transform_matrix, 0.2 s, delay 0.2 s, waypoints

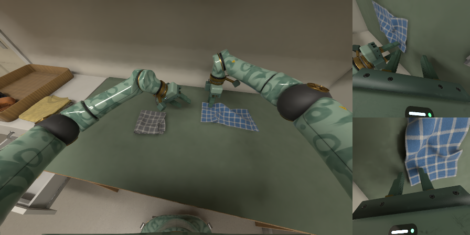R 657 -180 825, -5 2 -100, -99 12 6, 37. L 602 -34 871, 16 -72 -67, 25 69 -68, 50. Base. Head 0 50. Camera 195 0 1252, 64 0 -77, 0 -100 0
right matrix: -0.124 -0.991 -0.053 0.657 -0.992 0.123 0.021 -0.180 -0.014 0.055 -0.998 0.825; gripper: 0.037
left matrix: -0.955 0.252 0.159 0.602 0.063 0.690 -0.721 -0.034 -0.291 -0.678 -0.675 0.871; gripper: 0.050
base: 0.000 0.000 0.000
head: 0.000 0.874

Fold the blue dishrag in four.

right matrix: -0.125 -0.991 -0.053 0.657 -0.992 0.124 0.021 -0.180 -0.014 0.055 -0.998 0.818
left matrix: -0.956 0.249 0.158 0.602 0.061 0.691 -0.721 -0.034 -0.289 -0.679 -0.675 0.871
base: 0.000 0.000 0.001
